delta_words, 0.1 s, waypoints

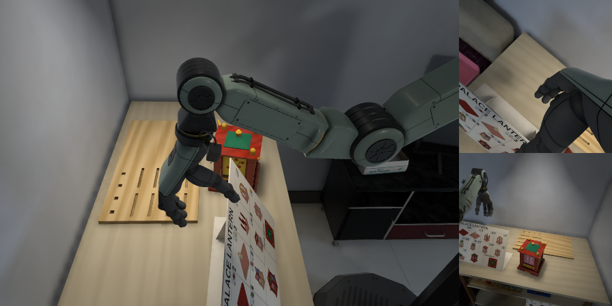R -30 510 415, 49 87 1, -87 49 -9, 103, tips 19 -5 148, 27 117 150, 5 117 150, -16 117 146. Base. Camera 846, 2 66 75, 100 -3 0

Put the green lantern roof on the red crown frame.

R away 1 tipaway 0 open 12t500492499i500508499m500509500r500509499 B499500500
